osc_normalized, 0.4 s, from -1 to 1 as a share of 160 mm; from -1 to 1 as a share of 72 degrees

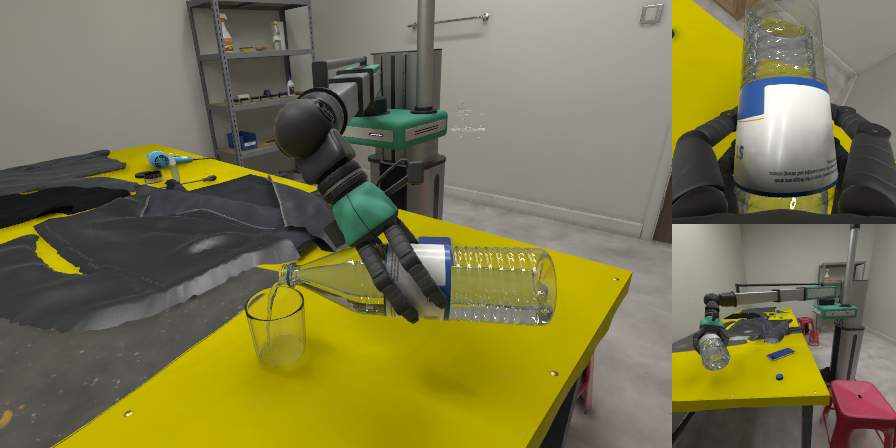R 761 716 873, -13 63 -77, 78 54 31, 76, tips 19 -45 146, 18 47 146, -18 38 146, -18 -35 146. Camera 1103 941 1141, -62 -68 -39, -71 70 -6

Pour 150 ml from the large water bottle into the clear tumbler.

[-0.002, 0.003, 0.008, 0.009, 0.002, 0.000, 0.02, 0.000, 0.000, 0.000, 0.000, 0.000, 0.000, 0.000, 0.000, 0.000, 0.000, 0.000, 0.000]
